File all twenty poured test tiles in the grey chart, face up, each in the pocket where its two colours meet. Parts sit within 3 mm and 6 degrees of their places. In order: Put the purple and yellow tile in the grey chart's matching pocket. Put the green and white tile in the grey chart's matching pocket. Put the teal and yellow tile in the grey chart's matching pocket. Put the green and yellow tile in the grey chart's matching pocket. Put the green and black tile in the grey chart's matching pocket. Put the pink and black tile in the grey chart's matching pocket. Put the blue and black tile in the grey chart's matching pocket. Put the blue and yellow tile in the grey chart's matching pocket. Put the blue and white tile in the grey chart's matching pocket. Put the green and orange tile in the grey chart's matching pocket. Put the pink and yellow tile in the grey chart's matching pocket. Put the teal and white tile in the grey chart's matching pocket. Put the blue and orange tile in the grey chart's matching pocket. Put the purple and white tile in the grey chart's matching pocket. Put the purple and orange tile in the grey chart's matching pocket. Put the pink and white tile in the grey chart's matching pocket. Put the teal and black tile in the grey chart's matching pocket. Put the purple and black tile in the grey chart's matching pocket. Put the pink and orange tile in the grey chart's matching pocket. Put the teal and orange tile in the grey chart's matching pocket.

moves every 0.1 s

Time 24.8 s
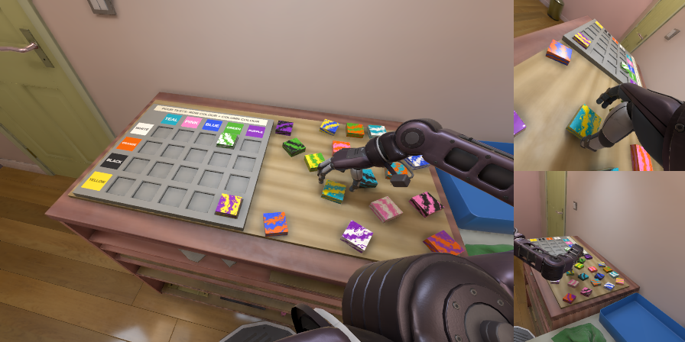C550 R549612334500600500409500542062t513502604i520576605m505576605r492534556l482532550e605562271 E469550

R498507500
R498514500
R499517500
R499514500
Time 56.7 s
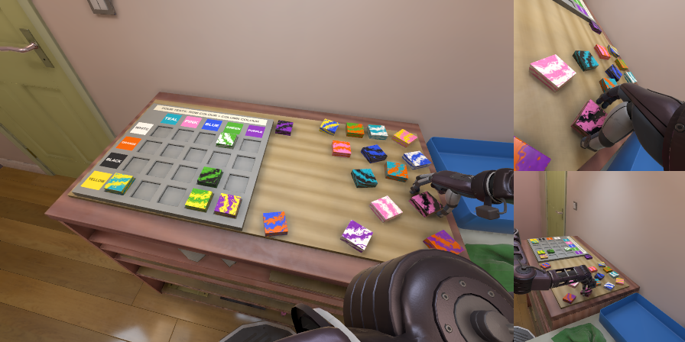C550 R604618324500600500463500593062t513502605i520576606m505576605r492533555l482533550e605563239 E469550

hold
hold
R499500501t500512500i500489500m500488500
R499501501
Rt500511500i500489500m500488500
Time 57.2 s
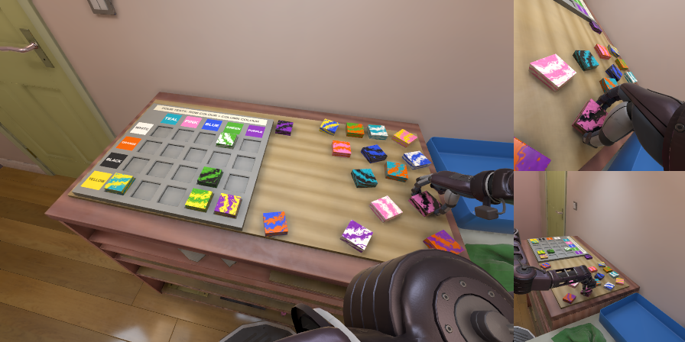C550 R604619325500600500463500593048t512508605i520568606m505568606r492533555l482533550e605563240 E469550

Rt500501500i500500499m500499500
Rt501509500i499498500m500497499r500501499l500500499
Rt501517498i499494499m500493498r500500497l501500498
R499497500t501519498i499492500m500492498
R498492500t501519497i499491499m500490498l501500498
R498485500i499490499r500500498l500500498
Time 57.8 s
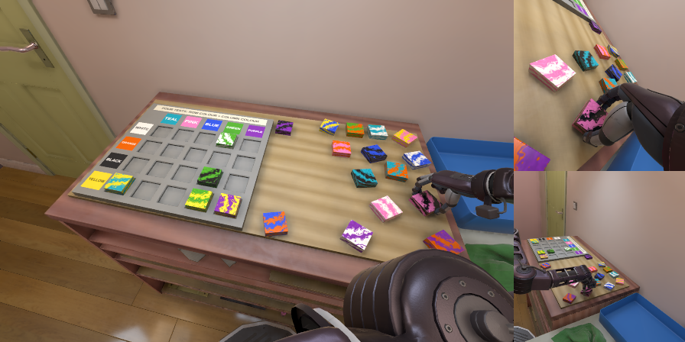C550 R604618325500600500463500593047t513509605i520569606m505568605r492533553l483533548e605562239 E469550

R496479500r500500498l500500498
R483477503500498500500r500500498l500500498
R467478505500495500500
R451483508500492500500i500491499r500500498l500501498
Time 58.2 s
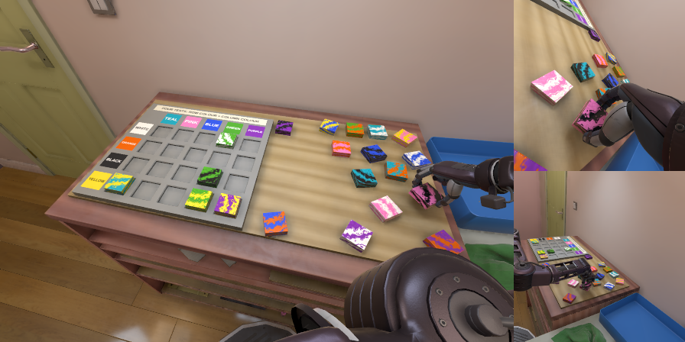C550 R598610326500600500460500592047t513509605i520568605m505568605r492533550l482533546e605558240 E469550

R443487509500491500500e503492514
R439491510500490500500e503496522
R438494510500490500500r499501499l500501499
R438495510500490501500
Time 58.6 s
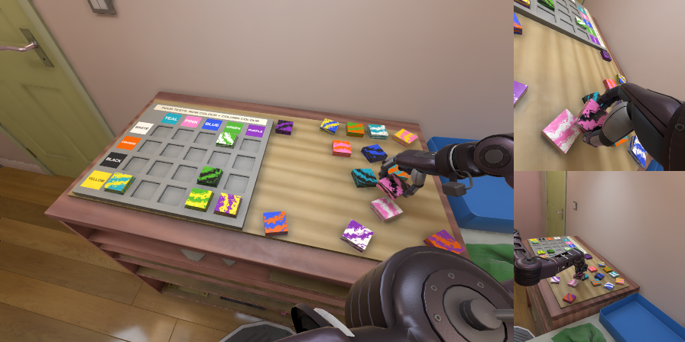C550 R577606329501600500449500586047t513509605i520568605m505568605r492534549l482534544e606555246 E469550

R437495510500491501500
R438496510500491500500r500501499l500501499e500498540
R438497510500490500500e497500546
R438497510500490500500e493502551
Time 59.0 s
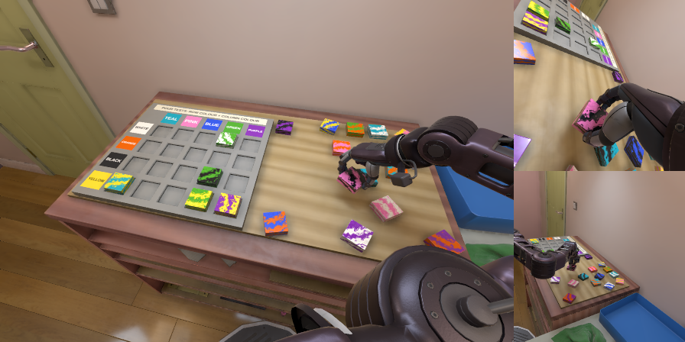C550 R553604333501600500439500579047t513509605i520568605m505568605r492535548l482535543e607553262 E469550

R439498509500490501500e489500553
R438498509500490500500e485500556
R438499509500491500500r500501499e480500557
R438499510500491500500
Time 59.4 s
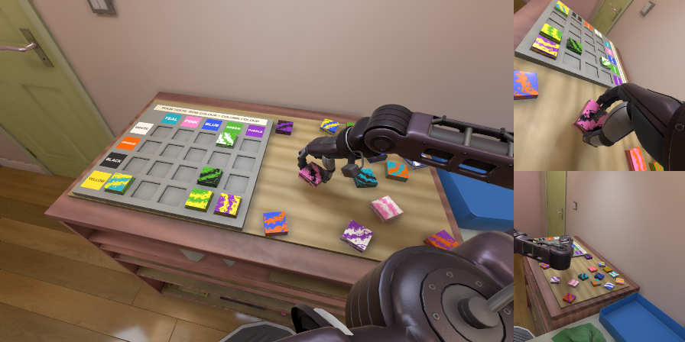C550 R530604337501600500429500570047t513509605i520568605m505568605r492535547l482535543e601554283 E469550

R438499509500490501500
R438499509500490501500
R439500509500491500500
R439500509501491500500
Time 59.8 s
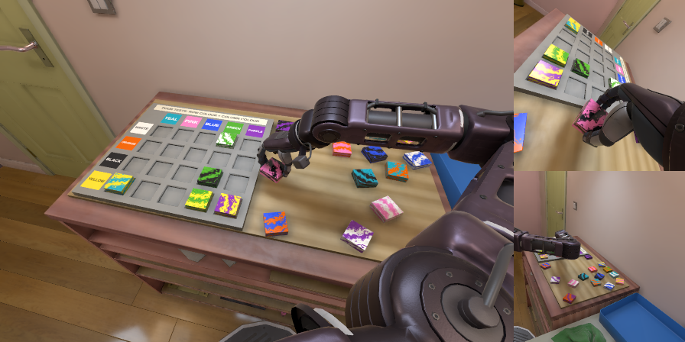C550 R507603341500600499421501561047t513509605i520568605m505568605r492536547l482535543e588553305 E469550

R439500509501490500500
R438500509500490501500e451498539
R439501509500490501500e449497535
R439502509501491500500e446497530
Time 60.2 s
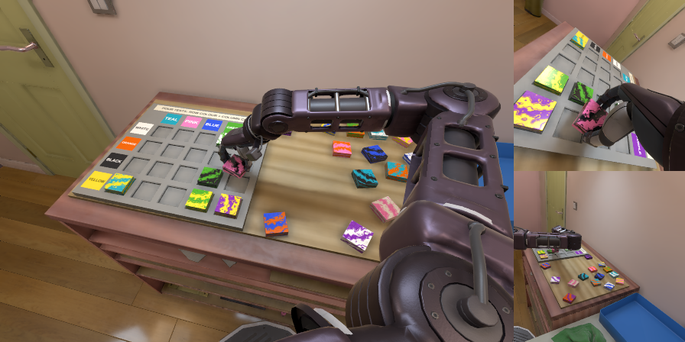C550 R483604345500600499413500550047t513509605i520568605m505568605r492536547l482535543e569553321 E469549

R439502508501490500500
R439502508501490500500
R440503509500490501500
R440504509500491501500
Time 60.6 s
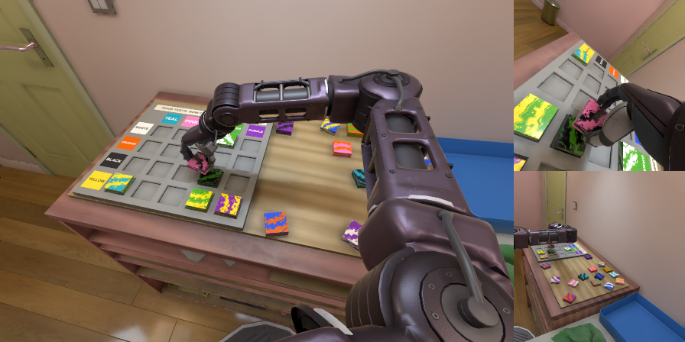C550 R460605348501600500407501538047t513509605i520568605m505568605r492536547l482535543e547553330 E469550

R441505509500491501500
R445506508501492500500
R453506507501493500500
R464507505501494501500e462505498
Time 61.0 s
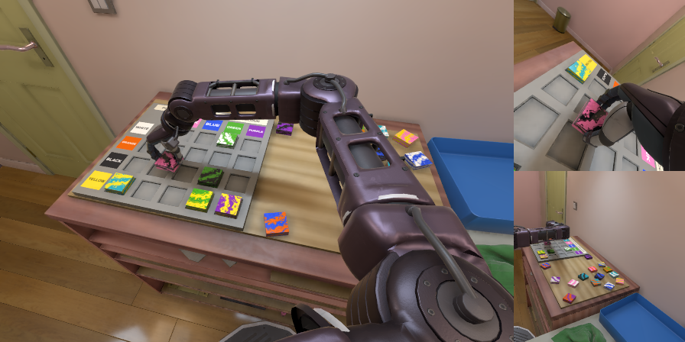C550 R439608352501600499404501527047t513509605i520568605m505568605r492536547l482535543e526556331 E469550

R473507504501496501500
R483507503501497501500
R490505501
R496504500
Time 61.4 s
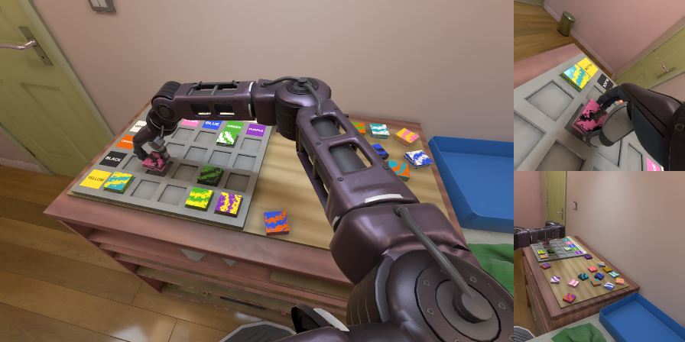C550 R432609353500600500403500523047t513509605i520568605m505568605r492536547l482535543e518557330 E469550

hold
hold
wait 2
R500499498
R501499497
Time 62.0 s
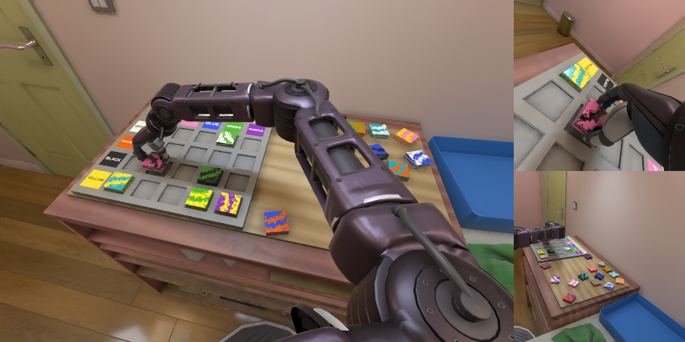C550 R431610353500600500403500523047t513509605i520568605m505568605r492536547l482535543e517557330 E469550

hold
hold
hold
R500505499
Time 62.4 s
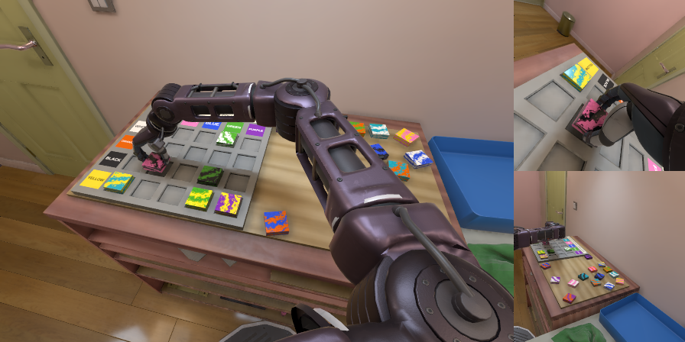C550 R431610353500600500403500523047t513509605i520568605m505568605r492536547l482535543e518557330 E469550

R500510500500501500500
R500512500
R500509499
R500506499
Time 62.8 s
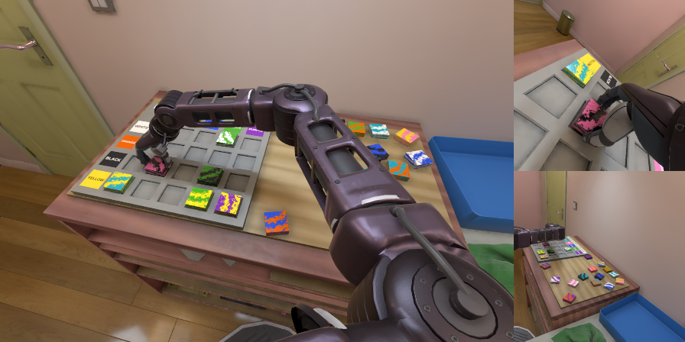C550 R432614353500600500403500524047t513509605i520568605m505568605r492536547l482535543e517559330 E469550

R500504499
R500503499
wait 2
R500501499t500514498i499494499m499492498
R500502499t500505500i500498500m500497500
Rt500499500i500501500m500501500
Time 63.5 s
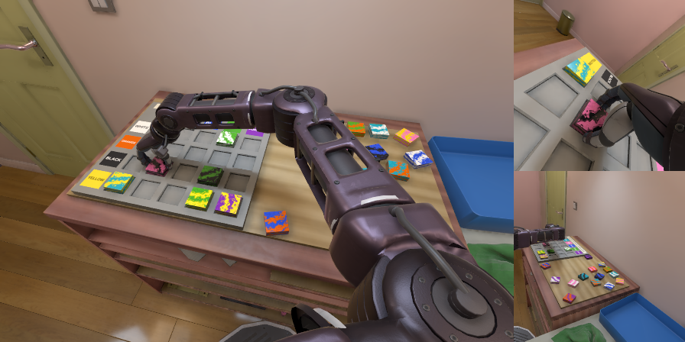C550 R431615354500600500403500524048t513508604i520568605m505568605r492536547l482535543e517560330 E469550

Rt500497500i500503500m500504500
R500501499t500496500i500505500m500506500
R499498499t500494500i500508500m500508500r500500503l500498502
R499491499t500494500i500508500m500508500r500499503l500499502
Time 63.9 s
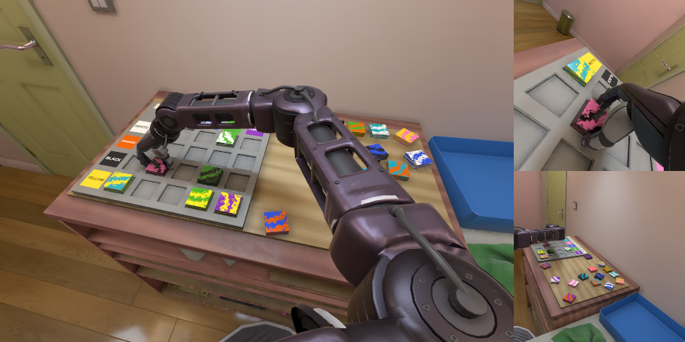C550 R432615354500600500403500524060t513503605i520575605m505575605r492536548l482534544e517560330 E469550

R502482499t500497500i500504500m500507500r500498506l500498505
R517478500500503500500t500501500i499500500m500501500r500499504l500499503
R534479501500507500500t500501500i500498500m500498500r500500503l500500501
R550484504500510500500t500501500r500500502l501500501e549484504
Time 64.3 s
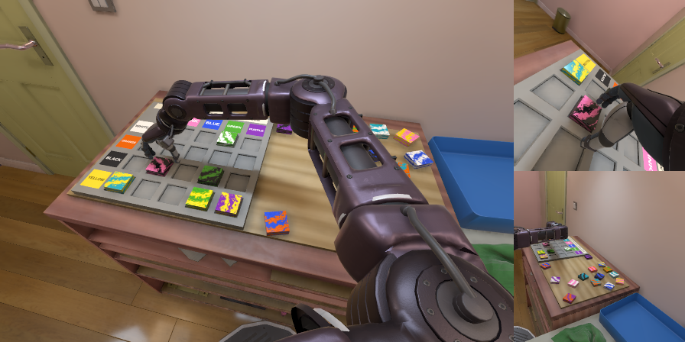C550 R440607354500600500404500529062t513502604i520576605m505577605r492534553l481533547e524556331 E469550

R558488505500511500500
R561492505500512499500r500500502
R562494505500512499500l500500501
R562495505500513499500r500500501l500500502
